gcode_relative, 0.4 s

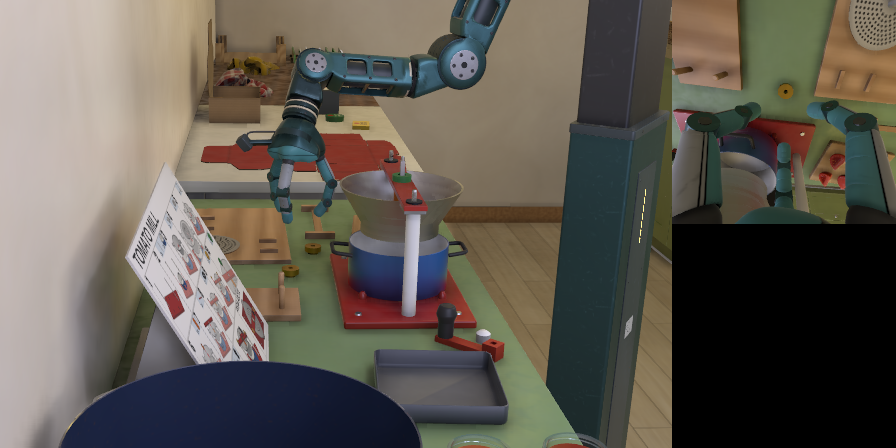R 338 334 886, 0 0 -100, 24 -97 0, 63, tips 0 -40 153, 34 20 153, -35 20 153. Base. Camera -557 1666 1356, 50 -82 -30, -85 -53 2

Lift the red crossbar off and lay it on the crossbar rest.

G91 G1 X-36.1 Y-3.2 Z87.0 A0.2 B0.1 C-8.7 S62.5
